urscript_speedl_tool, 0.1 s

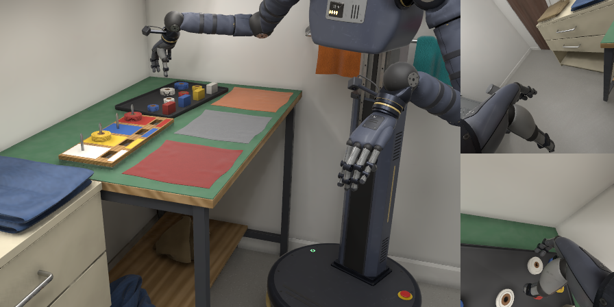R -261 484 2003, 0 100 0, -53 1 85, 70, tips 15 4 125, 24 89 126, 6 89 126, -10 40 66, -21 39 60. L 280 483 1062, 0 100 0, 71 0 70, 96, tips 15 12 123, 21 -106 124, 4 -106 125, -13 -107 122, -28 -104 102. Base. Camera 596, 0 38 93, 100 0 0

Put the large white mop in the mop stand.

speedl(in_tool([-0.085, 0.103, 0.021, 0.03, 0.02, 0.57]), a=5) # right
rq_move(70) # right
set_thumb([0.000, 0.000, 0.000]) # right
set_index([0.000, 0.000, 0.000]) # right
set_middle([0.000, 0.000, 0.000]) # right
set_ring([0.000, 0.000, 0.000]) # right
set_little([0.000, 0.000, 0.000]) # right
speedl(in_tool([0.000, 0.000, 0.000, 0.00, 0.00, 0.00]), a=5) # left
rq_move(0) # left
set_thumb([0.000, 0.000, 0.000]) # left
set_index([0.000, 0.000, 0.000]) # left
set_middle([0.000, 0.000, 0.000]) # left
set_ring([0.000, 0.000, 0.000]) # left
set_little([0.000, 0.000, 0.000]) # left
set_base([0.000, 0.000, 0.00])
